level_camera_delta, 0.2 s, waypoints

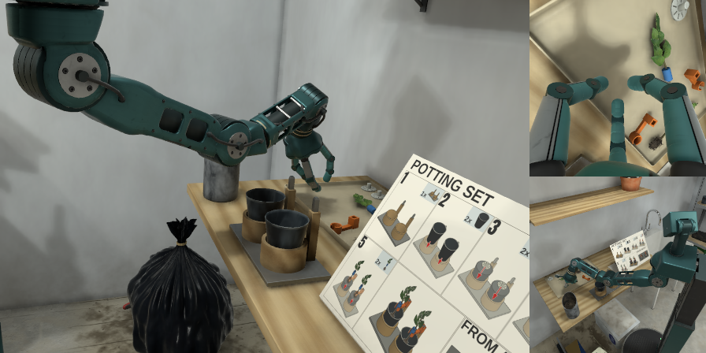R 168 417 1217, 43 89 17, 70 -21 -68, 30, tips 0 -23 152, 20 12 152, -20 12 152. Base. Camera 1367, 2 32 95, 100 -7 0

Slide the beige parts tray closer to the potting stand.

R502513500499500498501t500500500i500500500m500500500 B500500500
